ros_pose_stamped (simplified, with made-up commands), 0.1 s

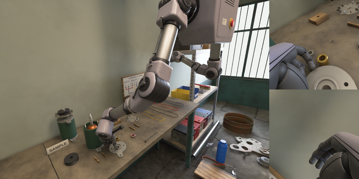R 544 -221 428, 71 29 -65, 60 24 76, 36, tips 15 22 124, 23 73 126, 5 73 125, -11 40 66, -27 38 59. L 291 431 17, -9 -24 -97, -98 20 4, 33, tips 15 -13 111, 24 -79 113, 5 -44 74, -11 -40 66, -27 -38 60. Base. Camera -305 738 556, 74 -61 -29, -65 -76 -6
right_pose: {position: {x: 0.5437, y: -0.2210, z: 0.4282}, orientation: {x: 0.507, y: 0.753, z: 0.348, w: 0.235}}
right_gripper: {position: 0.0361}
right_thumb: {thumb_x: 0.0147, thumb_y: 0.0215, thumb_z: 0.1243}
right_index: {index_x: 0.0228, index_y: 0.0727, index_z: 0.1257}
right_middle: {middle_x: 0.0050, middle_y: 0.0725, middle_z: 0.1252}
right_ring: {ring_x: -0.0113, ring_y: 0.0402, ring_z: 0.0662}
right_little: {little_x: -0.0270, little_y: 0.0376, little_z: 0.0593}
left_pose: {position: {x: 0.2915, y: 0.4308, z: 0.0168}, orientation: {x: 0.629, y: -0.767, z: 0.063, w: 0.112}}
left_gripper: {position: 0.0330}
left_thumb: {thumb_x: 0.0152, thumb_y: -0.0132, thumb_z: 0.1114}
left_index: {index_x: 0.0237, index_y: -0.0788, index_z: 0.1126}
left_middle: {middle_x: 0.0050, middle_y: -0.0437, middle_z: 0.0741}
left_ring: {ring_x: -0.0113, ring_y: -0.0400, ring_z: 0.0661}
left_little: {little_x: -0.0271, little_y: -0.0379, little_z: 0.0597}
base: {forward: 0.0000, left: 0.0000, turn_left: 0.000}

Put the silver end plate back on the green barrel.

right_pose: {position: {x: 0.5436, y: -0.2210, z: 0.4281}, orientation: {x: 0.506, y: 0.753, z: 0.349, w: 0.234}}
right_gripper: {position: 0.0362}
right_thumb: {thumb_x: 0.0148, thumb_y: 0.0213, thumb_z: 0.1243}
right_index: {index_x: 0.0229, index_y: 0.0728, index_z: 0.1257}
right_ring: {ring_x: -0.0115, ring_y: 0.0402, ring_z: 0.0655}
right_little: {little_x: -0.0271, little_y: 0.0377, little_z: 0.0591}
left_pose: {position: {x: 0.2934, y: 0.4261, z: 0.0170}, orientation: {x: 0.629, y: -0.767, z: 0.063, w: 0.112}}
left_gripper: {position: 0.0334}
left_thumb: {thumb_x: 0.0153, thumb_y: -0.0132, thumb_z: 0.1114}
left_index: {index_x: 0.0241, index_y: -0.0793, index_z: 0.1121}
left_middle: {middle_x: 0.0050, middle_y: -0.0439, middle_z: 0.0738}
left_ring: {ring_x: -0.0115, ring_y: -0.0405, ring_z: 0.0658}
left_little: {little_x: -0.0272, little_y: -0.0381, little_z: 0.0593}
